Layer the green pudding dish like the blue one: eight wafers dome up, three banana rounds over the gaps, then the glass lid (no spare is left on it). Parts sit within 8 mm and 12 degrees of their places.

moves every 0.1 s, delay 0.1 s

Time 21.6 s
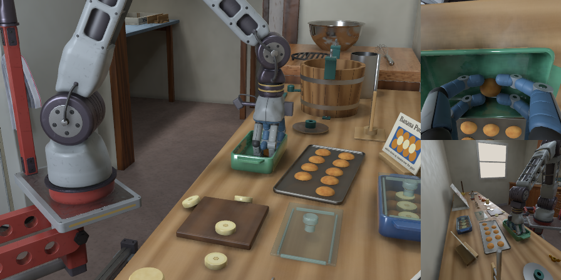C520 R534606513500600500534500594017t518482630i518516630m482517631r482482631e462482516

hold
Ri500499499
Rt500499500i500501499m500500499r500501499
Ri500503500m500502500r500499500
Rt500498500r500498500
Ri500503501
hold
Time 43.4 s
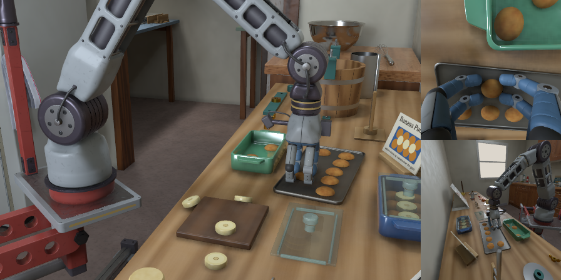C520 R548606479500600500533500594025t519480631i518521630m482521631r482480631e473490502

Rt500503500i500495500m500495500r500505500
Rt500498500i500495500m500499500r500501500
Rt500499499i500498499m500497498r500503498
hold
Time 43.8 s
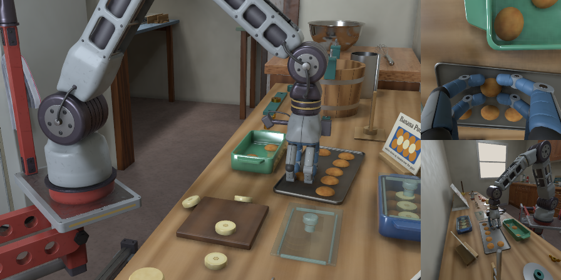C520 R548606479500600500533500594017t519483631i518516631m482517632r482483632e473490502

hold
R500495500
R500488500
R500478500
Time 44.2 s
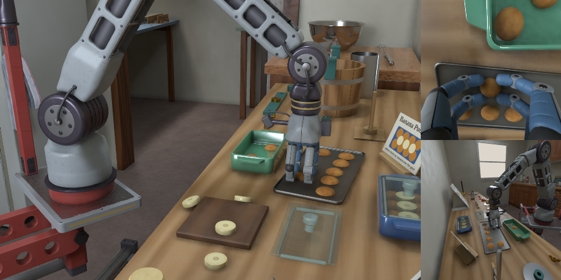C520 R548606479500600500533500594018t519482630i518516631m482517630r482483631e473490502

R498474503
R492473513
R485477526
R478486538
